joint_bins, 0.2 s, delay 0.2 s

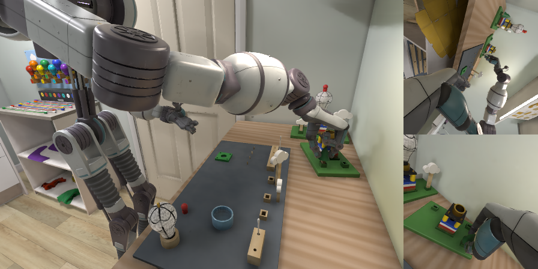R joints 73 23 -86 74 32 -56 65, 840 -24 67, 6 -1 -100, 100 3 6, 7, tips 22 39 153, 24 77 155, 9 56 79. L joints -33 19 0 119 128 -44 40, 318 127 146, 30 -72 62, -69 29 66, 119, tips 21 14 152, 30 -130 154, 6 -130 154. Torso joints 563. Base. Camera 632 -689 415, -26 88 -40, 96 25 -7

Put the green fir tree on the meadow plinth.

128 128 128 127 128 129 128 0 128 128 128 128 128 128 128 128 128 128 128 128 128 128 128 128 255 128 128 128 128 128 128 128 128 128 128 128 128 128
